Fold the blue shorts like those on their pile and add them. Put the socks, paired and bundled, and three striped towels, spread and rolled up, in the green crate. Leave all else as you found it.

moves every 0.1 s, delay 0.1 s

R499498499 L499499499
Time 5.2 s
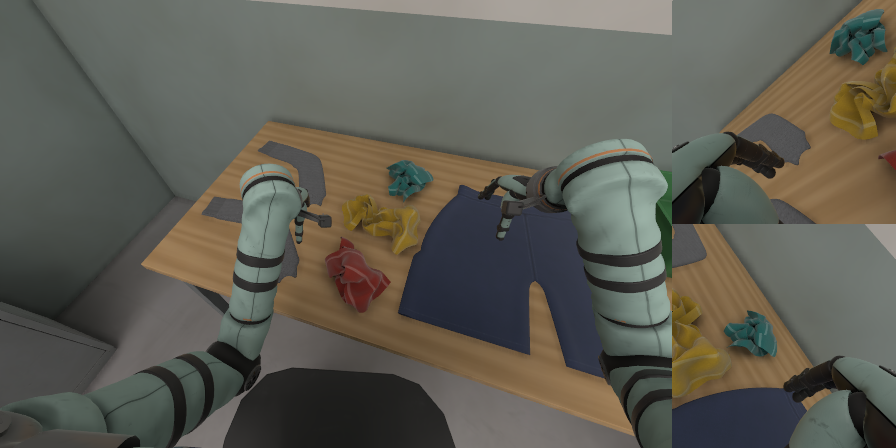C553 R573595330500600500506500600081t513490603i518589604m503590605e605601263 L479610338500600500495500400081t513510603i518411604m503411605e455618269 E503548

E490499
E466498
E433497
E401495
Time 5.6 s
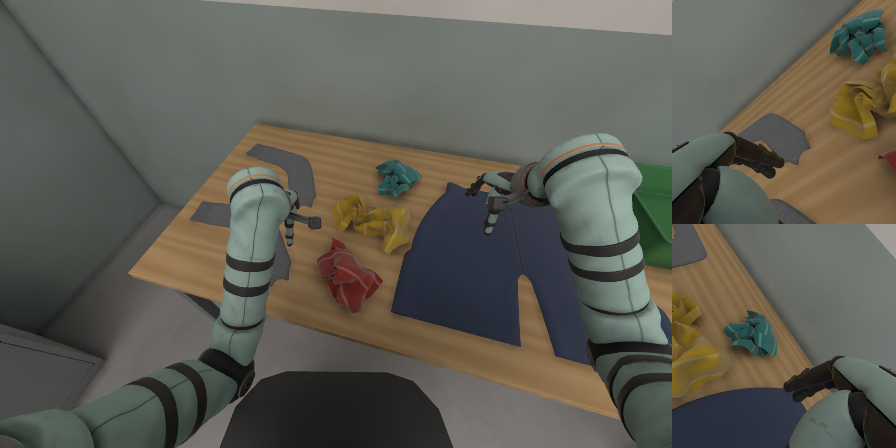C552 R565595335500600500498500600081t513490603i518589604m503590605e602601272 L471610336500600500502500400081t513510603i518411604m503411605e452618265 E499547

E380494
E373493
E384494
E409495
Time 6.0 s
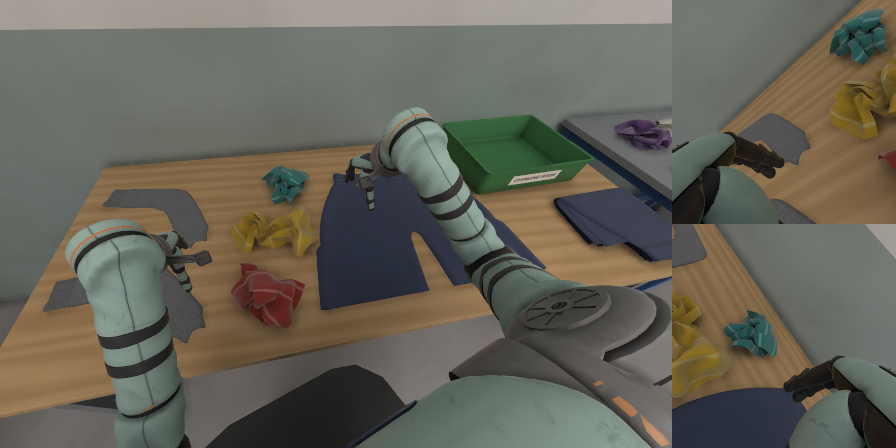C550 R507596354500600500450500586081t513490603i518589604m503590605e570602316 L424611309500600500551500414081t513510603i518411604m503411605e442619238 E470546

E445497
hold
hold
hold
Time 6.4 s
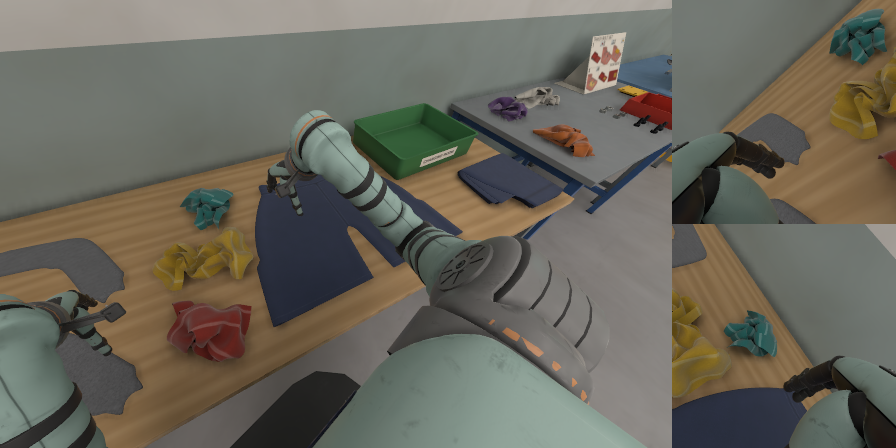C549 R477596353500600500430500572081t513490603i518589604m503590605e547602331 L407611289500600500570500429081t513510603i518411604m503411605e442619224 E456545

hold
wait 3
B499496499
B499489497
B498481495
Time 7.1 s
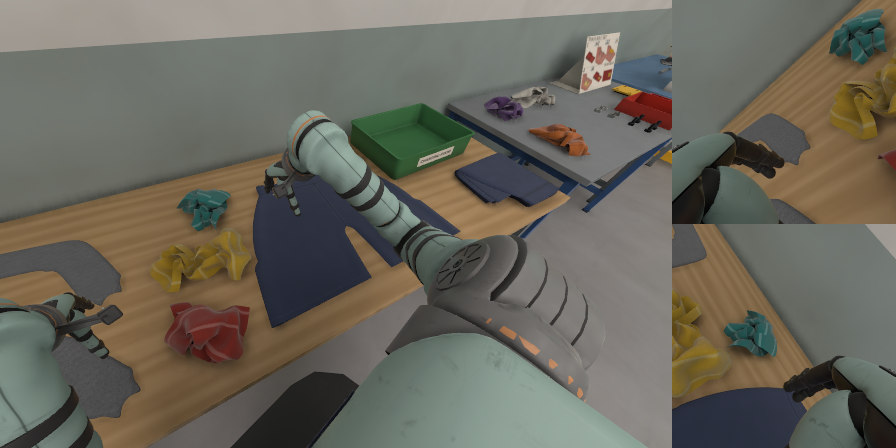C548 R476596353500600500430500571081t513490603i518589604m503590605e547602332 L407612288500600500571500429081t513510603i518411604m503411605e443619224 E455545

B496474493
B495467492
B495460490
B494453488
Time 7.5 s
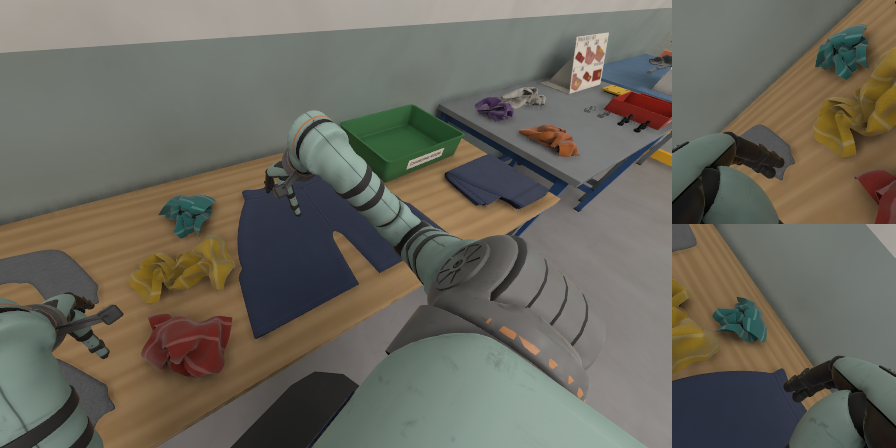C548 R476596353500600500430501571081t513490603i518589604m503590605e549602333 L407612288500600500571500429081t513510603i518411604m503411605e445619225 E455545

B493448486
B492443485
B491439484
B491436483
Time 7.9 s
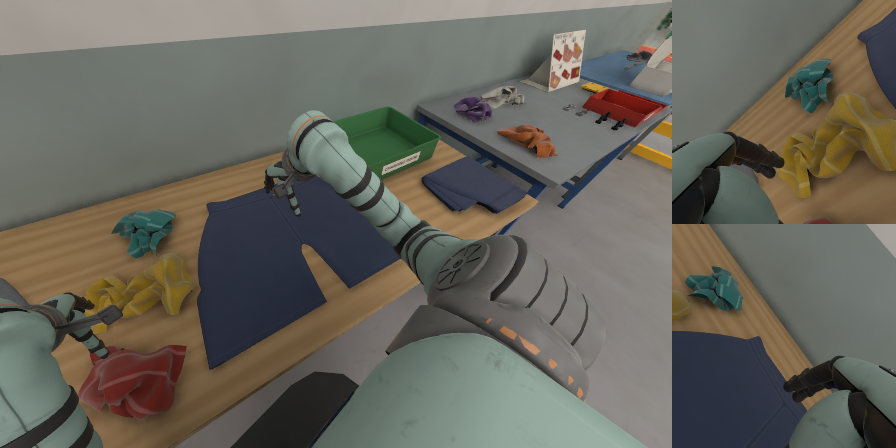C548 R476596352500600500430500571081t513490603i518589604m503590605e547602332 L407612288500600500571500429081t513510603i518411604m503411605e443619224 E455545

B491433483
B490431482
B490430482
B490431482
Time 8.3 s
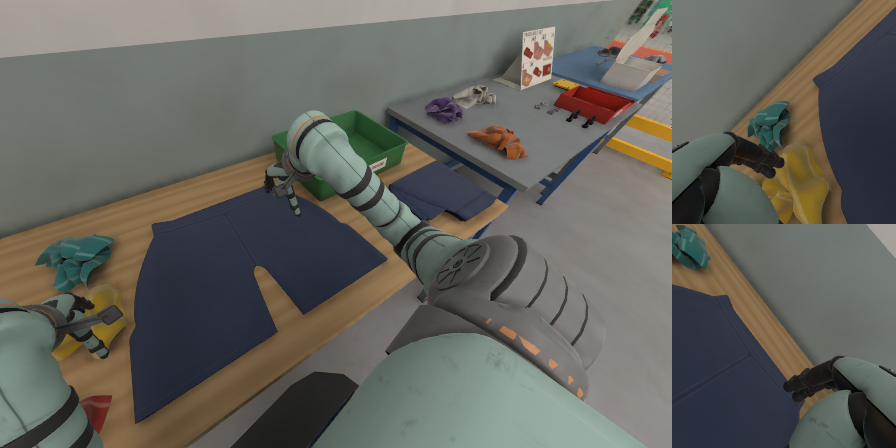C548 R476596352500600500430500571081t513490603i518589604m503590605e546602331 L407611288500600500571500429081t513510603i518411604m503411605e442619223 E455545

B490432482
B491433482
B491436483
B491440485
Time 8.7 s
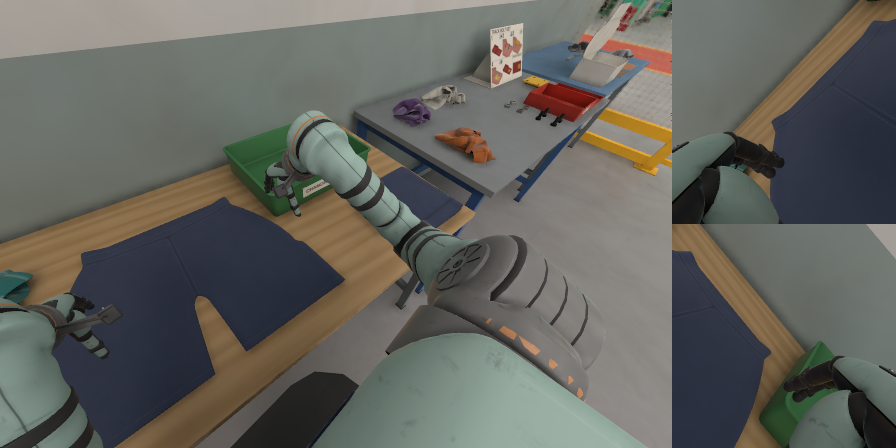C549 R475596352500600500430500571081t513490603i518589604m503590605e546602331 L406611288500600500571500429081t513510603i518411604m503411605e442619223 E455545

B492444486
B493449487
B494455488
B495461490
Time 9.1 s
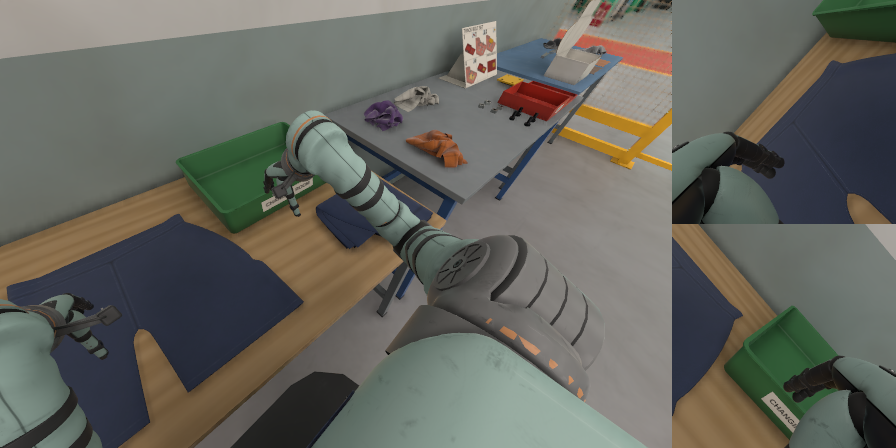C549 R475596352500600500429500571081t513490603i518589604m503590605e548602332 L406611288500600500571500429081t513510603i518411604m503411605e443619225 E455545

B496468492
B497476493
B498483495
B499491498
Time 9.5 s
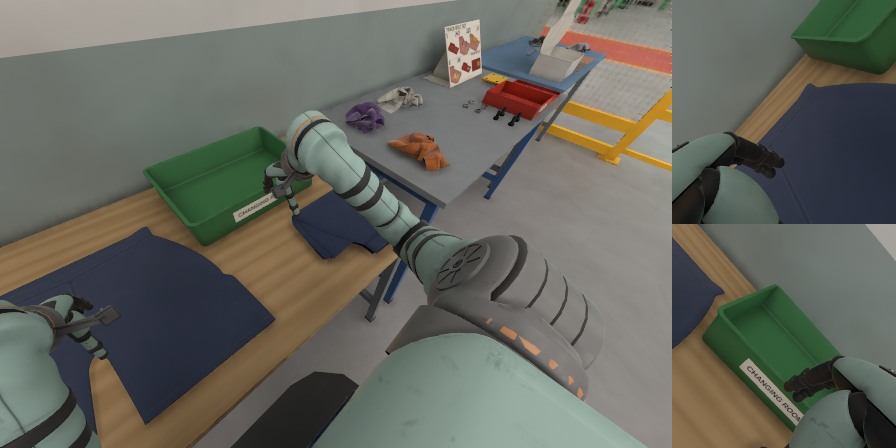C549 R475597352500600499429500571081t513490603i518589604m503590605e545602331 L406611287500600500571500429081t513510603i518411604m503411605e441619222 E455545

hold
hold
hold
hold
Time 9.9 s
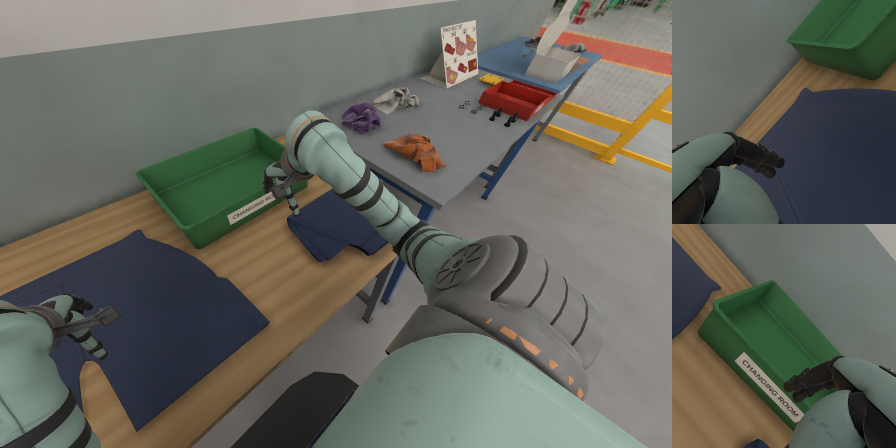C548 R475596352500600500429500571081t513490603i518589604m503590605e546602332 L406611288500600500571500429081t513510603i518411604m503411605e442619223 E455545

hold
hold
hold
hold
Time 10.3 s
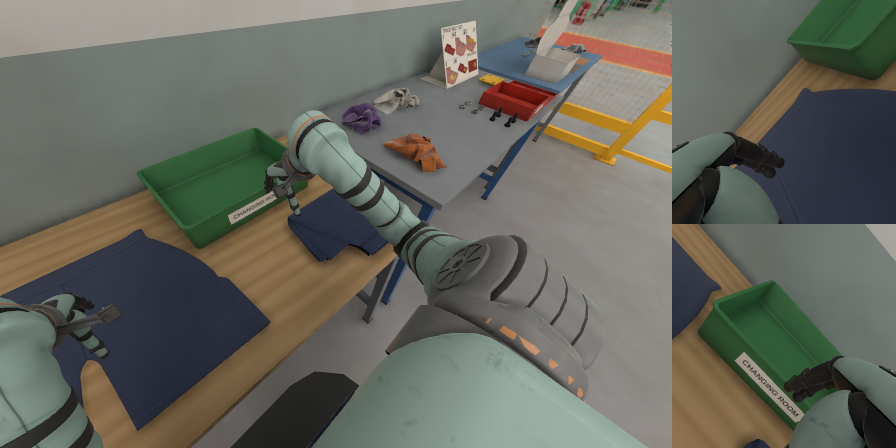C548 R476597352500600499430500571081t513490603i518589604m503590605e546602331 L407611288500600500571500429081t513510603i518411604m503411605e442619223 E455545

E501500
E516501
E544503
E578505
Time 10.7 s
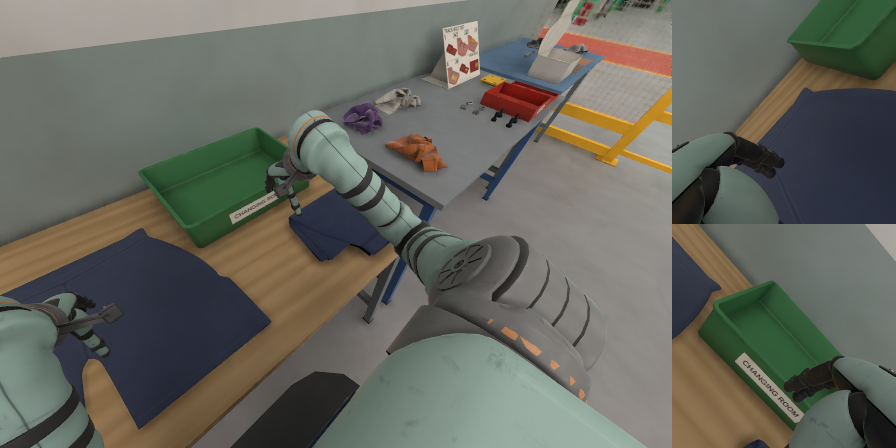C548 R476596353500600500430500571081t513490603i518589604m503590605e547602331 L407611288500600500570500429081t513510603i518411604m503411605e442619224 E455545

E607507
E622508
E620508
E600507
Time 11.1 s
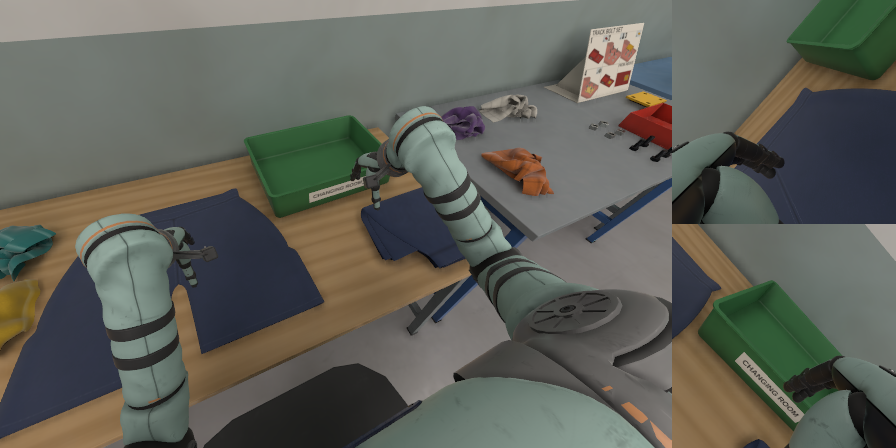C551 R527596352500600500464500593081t513490603i518589604m503590605e582601304 L437610321500600500536500407081t513510603i518411604m503411605e443618247 E479547

E566505
hold
hold
hold
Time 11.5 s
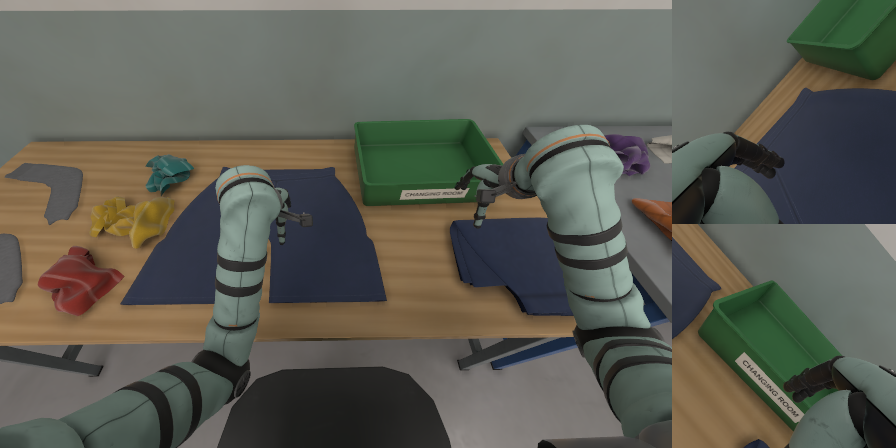C553 R566595335500600500499500600081t513490603i518589604m503590605e602601271 L472610337500600500502500400081t513510603i518411604m503411605e452618266 E499548

hold
hold
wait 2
R499497499 L499498499
Re504500505 Le506504504
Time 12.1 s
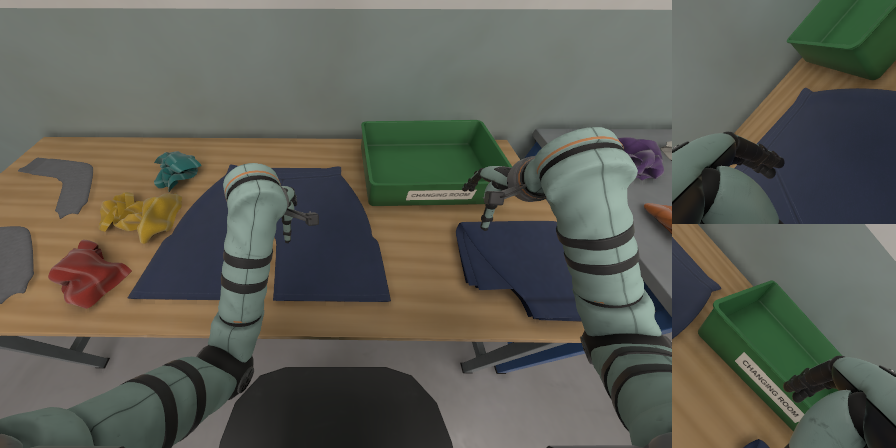C553 R568595334500600500500500600081t513490603i518589604m503590605e603601270 L473610337500600500500500400081t513510603i518411604m503411605e453618266 E500548

R499499499e507501507 Le510507505
Re507501506
hold
hold
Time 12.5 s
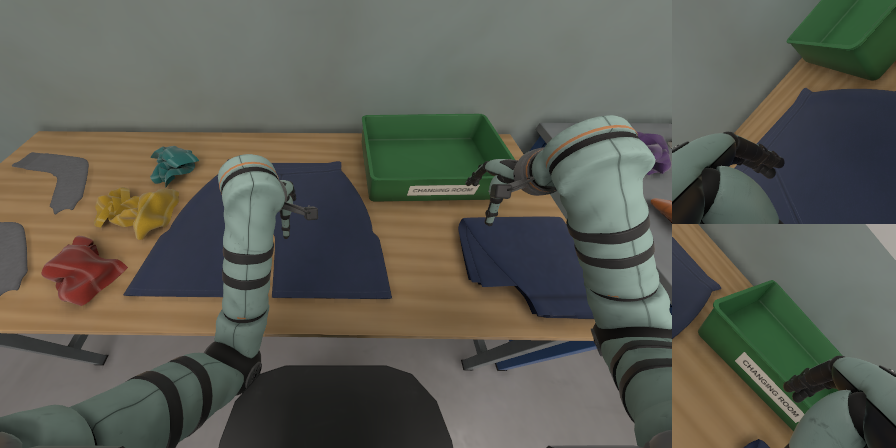C554 R568592333500600500500500600081t513490603i518589604m503590605e605597270 L473606335500600500500500400081t513510603i518411604m503411605e456616266 E500548

L499499498
hold
hold
R495505498t500502501i500498501m500498500 L501502509500501500500t500498501i500502501m500502500e488499510
